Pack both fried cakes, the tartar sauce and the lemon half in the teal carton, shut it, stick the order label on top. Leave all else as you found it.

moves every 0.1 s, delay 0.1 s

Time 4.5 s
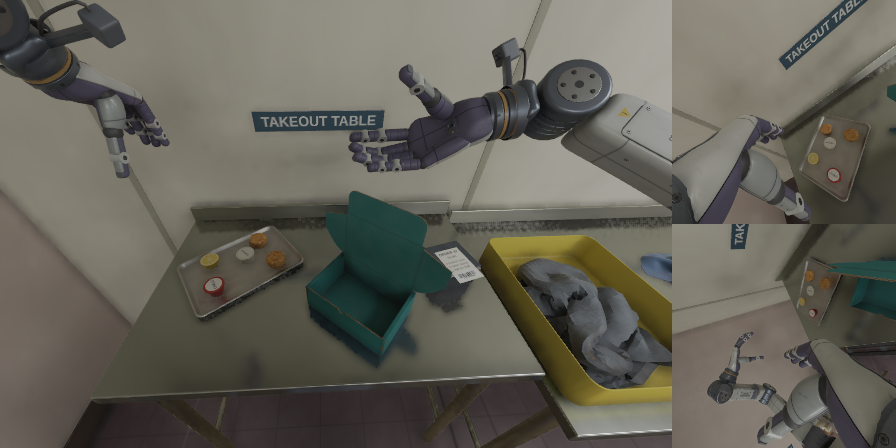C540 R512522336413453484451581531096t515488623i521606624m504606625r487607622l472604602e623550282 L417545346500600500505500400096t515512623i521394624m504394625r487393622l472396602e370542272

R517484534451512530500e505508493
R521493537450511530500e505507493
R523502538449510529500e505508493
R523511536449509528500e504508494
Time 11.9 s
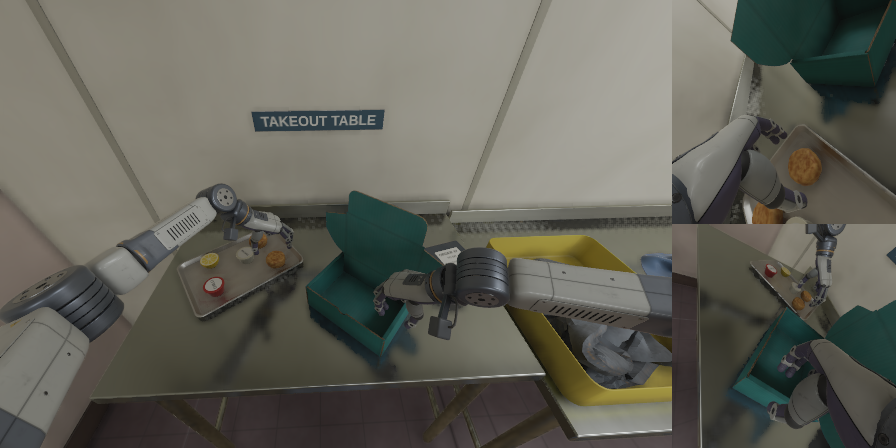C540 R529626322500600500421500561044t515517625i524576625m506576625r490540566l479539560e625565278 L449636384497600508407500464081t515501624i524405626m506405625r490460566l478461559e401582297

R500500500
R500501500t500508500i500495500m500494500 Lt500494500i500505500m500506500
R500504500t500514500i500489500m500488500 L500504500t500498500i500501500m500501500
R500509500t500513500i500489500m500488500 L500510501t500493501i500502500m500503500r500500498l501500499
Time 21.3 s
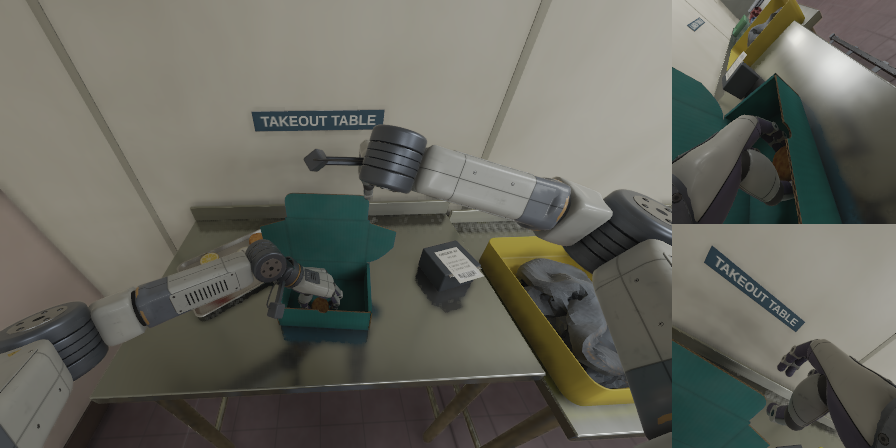C540 R514569366503591542505458591046t515516624i524577626m507577625r490540566l478539560e591557309 L487647341499600509401500485052t515487624i524420626m506421626r490458558l478459553e396593289

L500493500t500515500i500485500m500484500l500501503e498493502
L500485500t500508500r500500504l500500503
L500473500m500498500l500500502
L498463500r500500502
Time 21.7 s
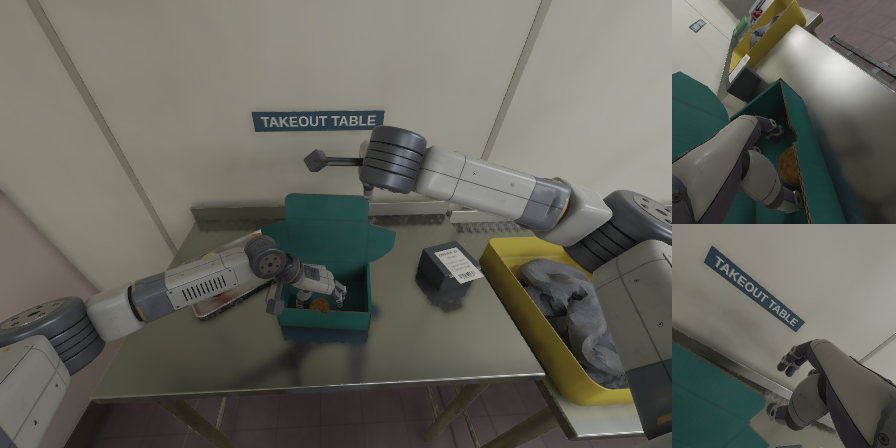C540 R514570366503591542505458591046t515516624i524577626m507577625r490540566l478539560e591557309 L487641341499600509401500485081t515502624i524405626m506405626r490459563l478459557e395589290

L490462501500498500500r500500502l500500501
L480466503501496500500
L465477506503493501500
L453486508503491501500r500501501l501501501
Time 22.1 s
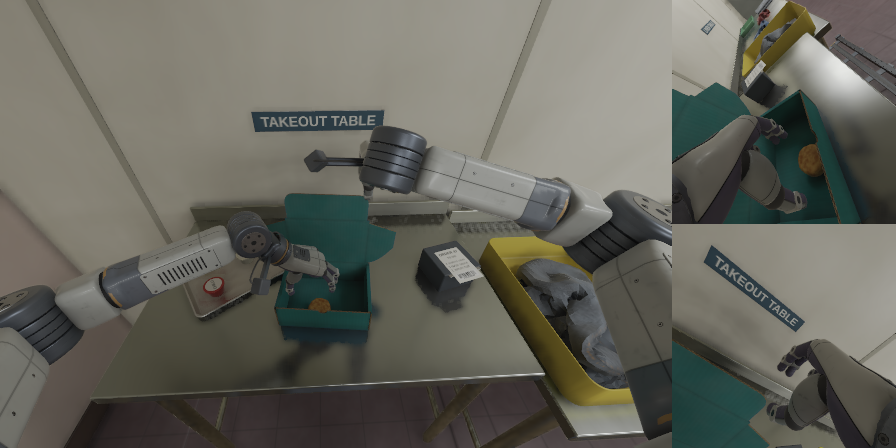C540 R513570366503591542505458591046t515516624i524577626m507577625r490540566l478539560e591557309 L478627342498599511402500479081t515502624i524405626m506405625r490459565l478459558e388583288

L447493510503491500500
L446497511503492500500e471489473
L447500512503492501500l501501501
L447501514503492501500
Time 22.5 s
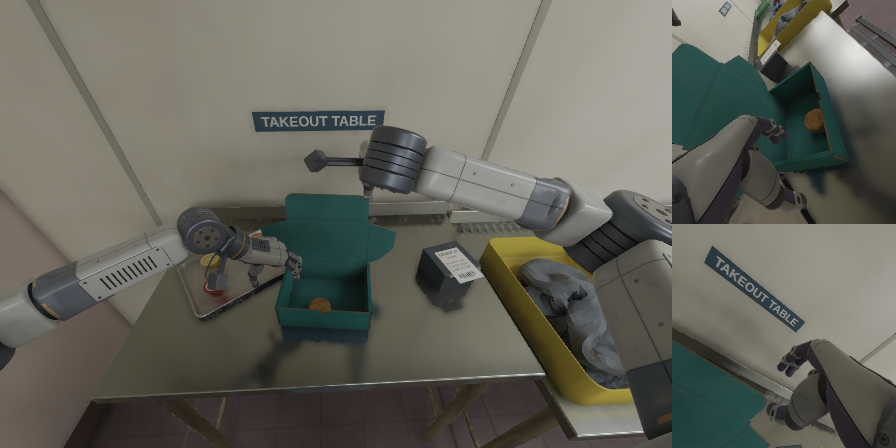C540 R514570366503591542505458591046t515516624i524577626m507577625r490540566l478539560e591557309 L454624347496599516406501466081t515502624i524405626m506405625r490460566l479461559e376578276

L448503516502493500500
L449504521502493500500
L458507529502493500500
L469509537502493501500
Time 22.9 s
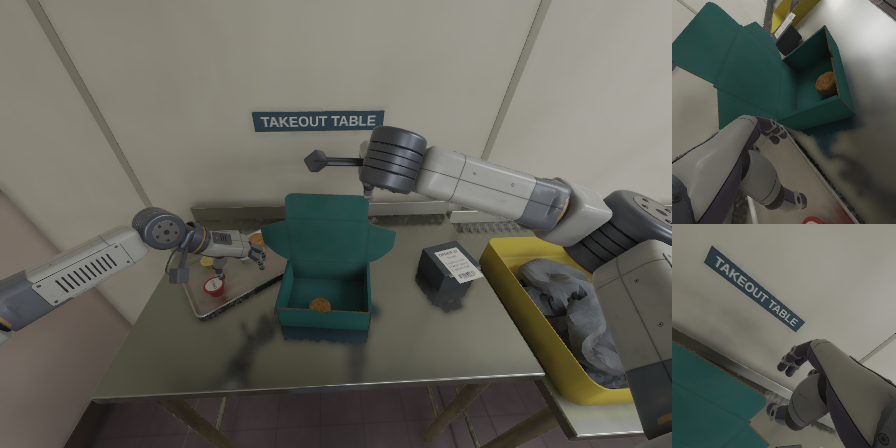C540 R514570366503591542505458591046t515516624i524577626m507577625r490540566l478539560e591557309 L433626356494598518410503456081t515502624i524405626m506405625r490460566l479461559e371578270

L484509546501493501500
L496508553501493501500e526504533
L503506556502493502500e532502538
L504504556502494502500e537501538
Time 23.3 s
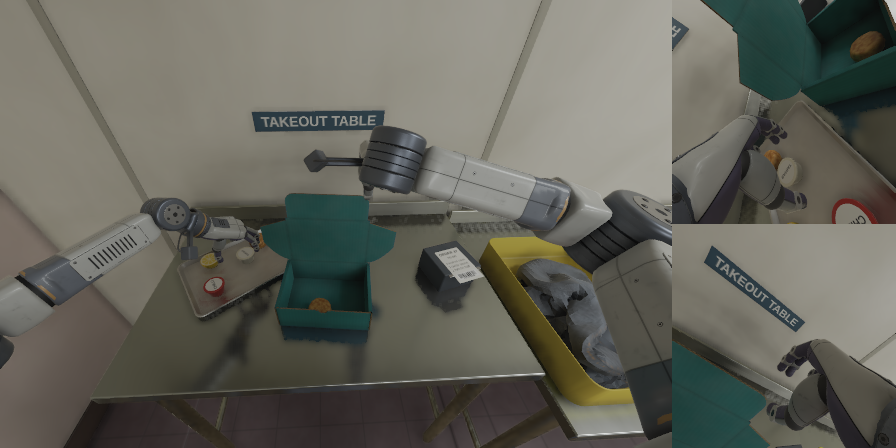C540 R514570366503591542505458591046t515516624i524577626m507577625r490540566l478539560e591557309 L428630375492598518415502448081t515502624i524405626m506405625r490460566l479461559e378579278

L504506555502494502500e543500538
L504509554502493503500
L504512545502494503500
L504513535502495503500
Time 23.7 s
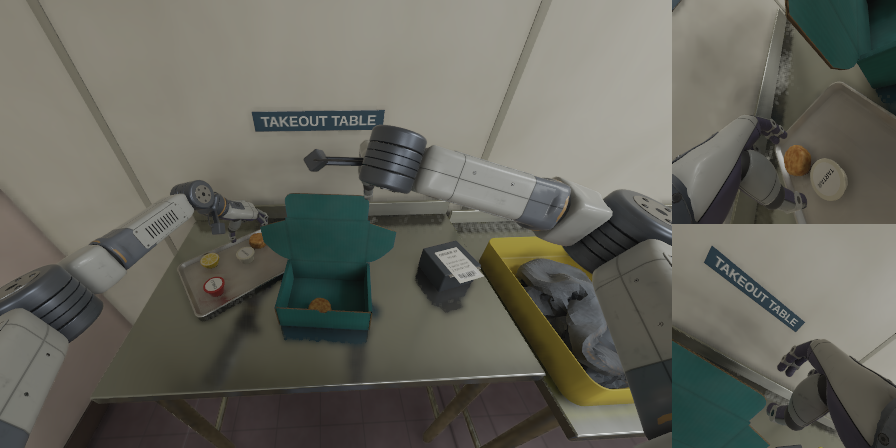C540 R514570366503591542505458591046t515516624i524577626m507577625r490540566l478539560e591557309 L429634400487597519420501440081t515502624i524405626m506405625r490460566l479461559e402579299

L503510520502497502500
L502504508
L500501502501499501500
hold
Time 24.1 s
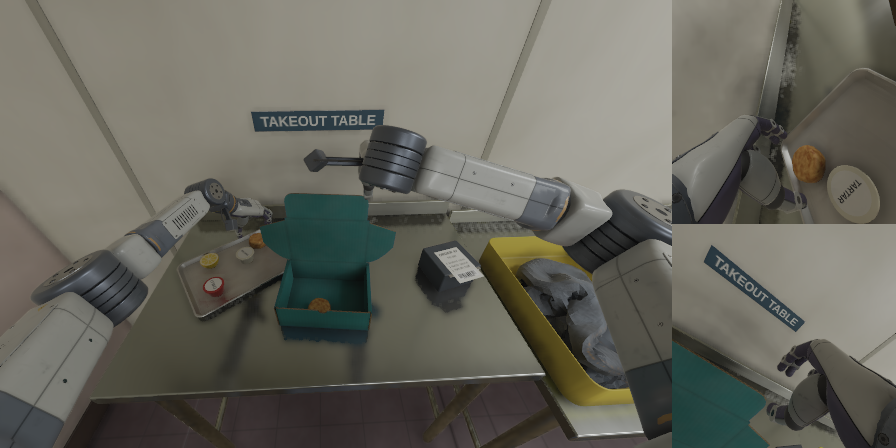C540 R513570366503591542505458591046t515516624i524577626m507577625r490540566l478539560e591557309 L430637405484597520422500437081t515502624i524405626m506405625r490460566l479461559e409579303

hold
hold
hold
hold
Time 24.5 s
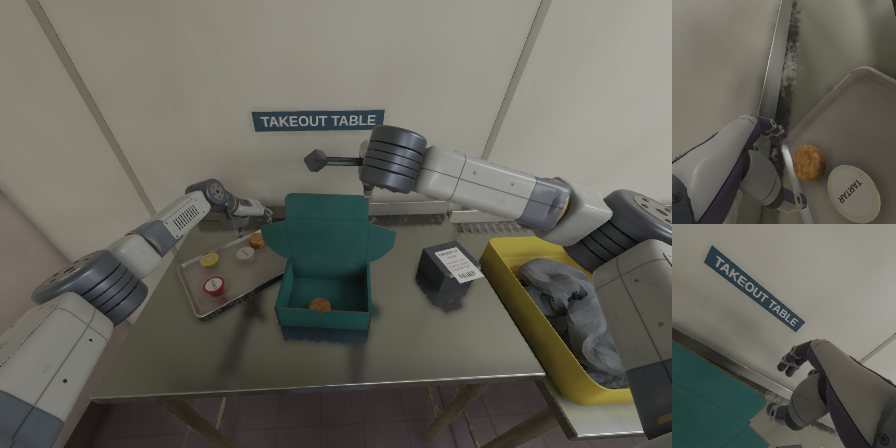C540 R514570366503591542505458591046t515516624i524577626m507577625r490540566l478539560e591557309 L430637405484597520422500437081t515502624i524405626m506405625r490460566l479461559e409579302

L500504500t500488500i500511500m500511500
L501510500
L502517500t500495500m500505500
L501521500t500497500i500503500m500503500
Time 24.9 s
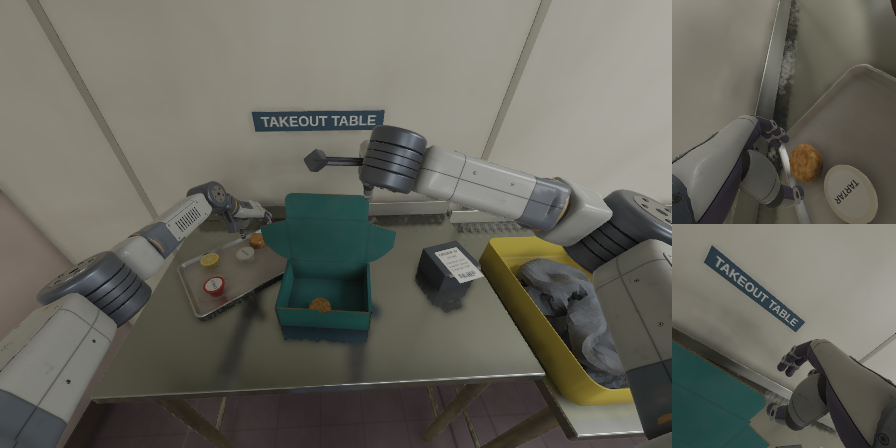C540 R514570366503591542505458591046t515516624i524577626m507577625r490540566l478539560e591557309 L430639405484597520422500437062t515492624i524415626m506415625r490460566l479461559e410580303

L501520500t500496500i500501500m500503500
L500515500t500498500m500502500
L500509500t500496500i500502500m500502500
L499505500t500501500i500500499m500499500
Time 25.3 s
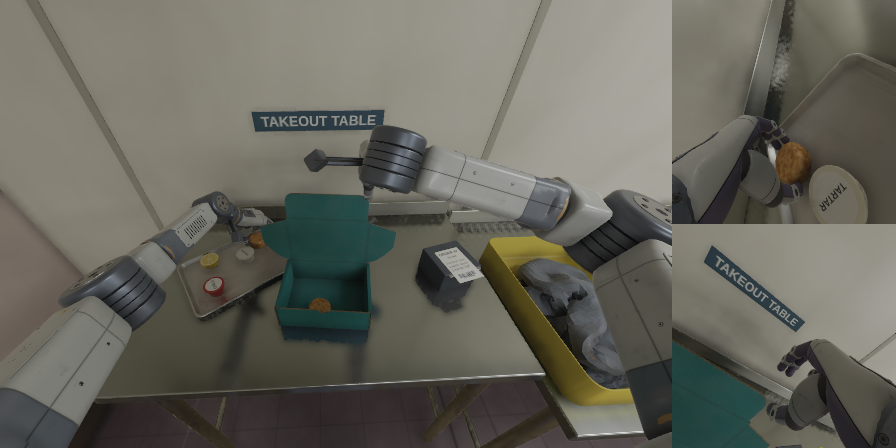C540 R514570366503591542505458591046t515516624i524577626m507577625r490540566l478539560e591557309 L430647405484597520422500437057t515489624i524417626m506417625r490460566l479461559e415583303

L500503500
hold
hold
Li500500501
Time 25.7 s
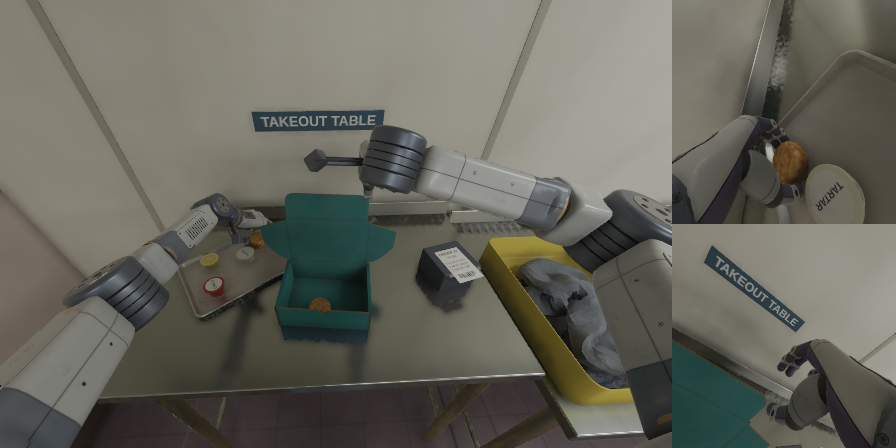C540 R514570366503591542505458591046t515516624i524577626m507577625r490540566l478539560e591557309 L430648405484597520422500437059t514490624i524416625m506416625r490460566l479461559e416584303

Lt501495500i500506501m500505500
hold
Lt501500500i499500500m500505500
Lt500496500i499500500m500501500
Lt500491499i499502499m500502499r500500497l500499498
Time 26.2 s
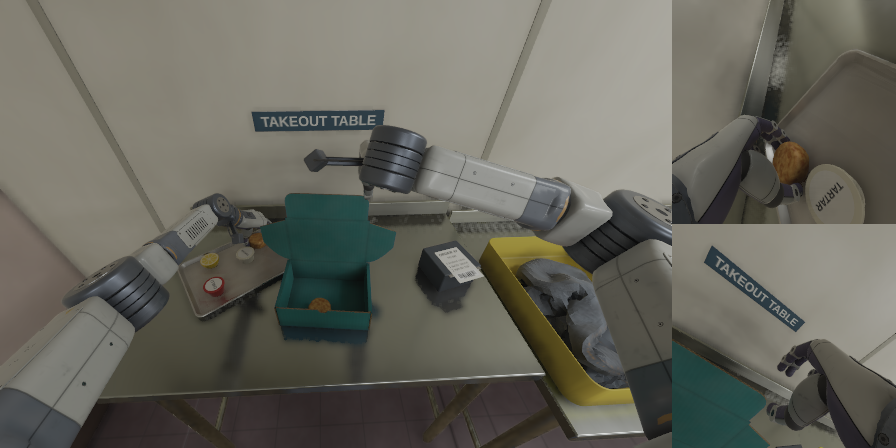C540 R514570366503591542505458591046t515516624i524577626m507577625r490540566l478539560e591557309 L430648405484597520422500437056t515490624i524418626m506420626r490460566l479461559e415584303

Li500503499l501500497
L500499500i500504500m500503499r500500497l501500497
L500495500i500505500m500504499r500500497l500500498
L500488499500501500500t500493500m500505499r500500497l500500498
